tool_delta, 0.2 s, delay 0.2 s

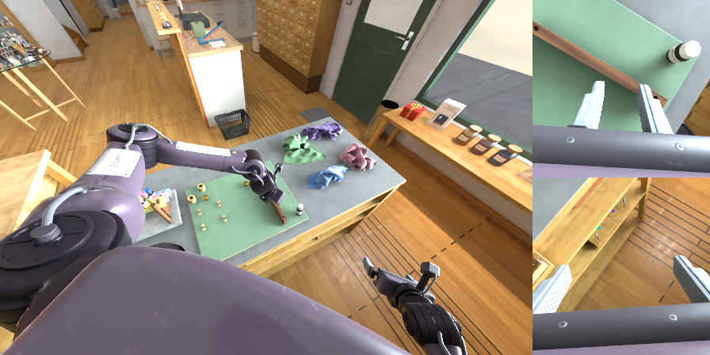R 368 602 105, 26 77 59, 91 0 -41, 110. L 37 650 395, 24 92 30, 78 0 -62, 36. Base. Camera 795, 0 79 61, 100 0 0

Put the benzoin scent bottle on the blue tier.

R500501500 L543576526494500516500 B500500500
